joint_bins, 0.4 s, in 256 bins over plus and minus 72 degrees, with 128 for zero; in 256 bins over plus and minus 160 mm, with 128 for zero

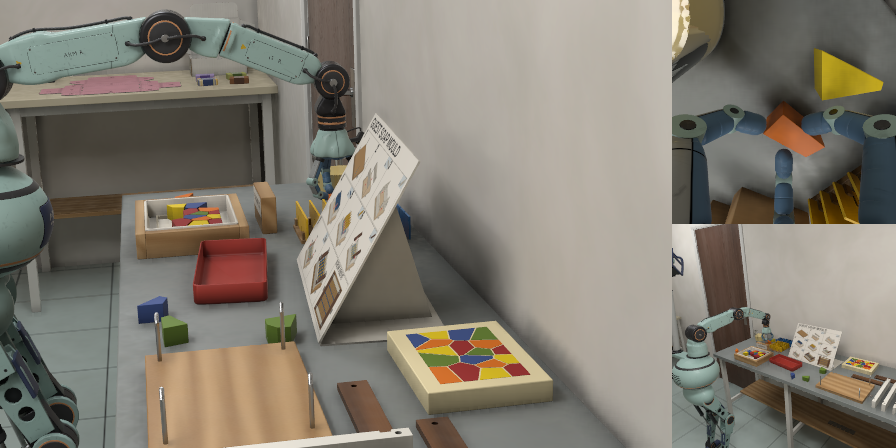R joints 6 69 39 1 67 81, 684 -71 25, -1 0 -100, 5 -100 0, 37, tips 0 -27 132, 23 13 133, -23 13 133. Torso joints 308. Base. Camera 185 -2310 586, 21 94 -26, 97 -23 -3

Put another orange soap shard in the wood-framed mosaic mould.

128 128 128 128 128 128 45 128 133 128 123 125 128 133 125 128 128 128 128 128
